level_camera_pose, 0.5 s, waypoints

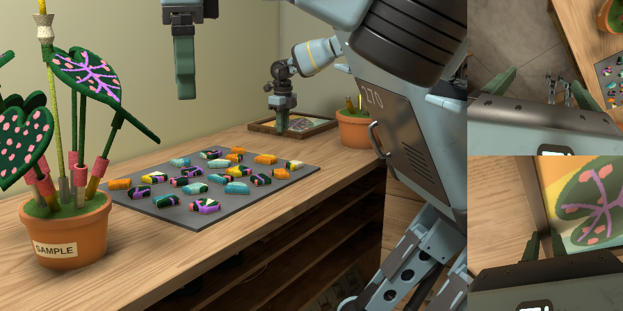R 167 438 1769, 0 100 2, 65 -1 76, 23. L -64 97 649, 0 100 1, -13 0 99, 110. Base. Camera 470, 0 29 96, 100 2 0
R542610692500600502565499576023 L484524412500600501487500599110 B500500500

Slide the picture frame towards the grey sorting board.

R524609656499600500565500576013
